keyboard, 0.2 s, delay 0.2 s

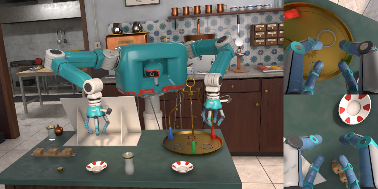R -236 422 1183, -1 100 -1, -99 -1 -14, 42, tips 0 -28 123, 28 0 123, 0 27 123, -27 0 123. L 321 442 1254, -2 100 2, 84 2 -54, 42, tips 0 27 123, 27 0 123, 0 -28 123, -28 0 123. Base. Camera 575, -1 22 98, 100 7 0

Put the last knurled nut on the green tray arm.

R> a37 f19 s14 e7
